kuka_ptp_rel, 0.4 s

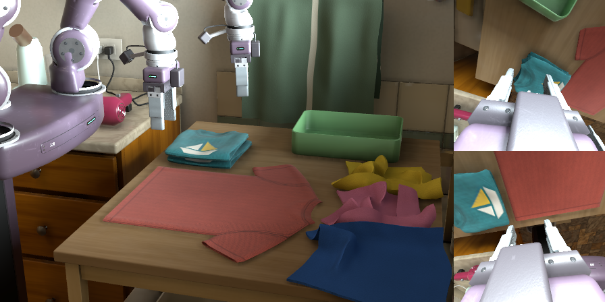R joints -45 15 19 102 0 44 45, 326 75 950, 0 0 -100, 0 -100 0, 61. L joints 20 18 15 98 0 46 -5, 437 327 965, 4 2 -100, 25 -97 -1, 64. Torso joints 654. Base. Camera 850 -1221 1383, -26 90 -34, 96 28 -1

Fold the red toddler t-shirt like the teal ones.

R: PTP_REL {A1 -2.90, A2 3.96, A3 2.21, A4 -1.24, A5 -0.15, A6 -4.73, A7 3.01}
R: GRIP(48.0)
L: PTP_REL {A1 -10.81, A2 7.75, A3 -0.14, A4 -7.02, A5 -1.66, A6 -0.86, A7 19.11}
L: GRIP(53.0)
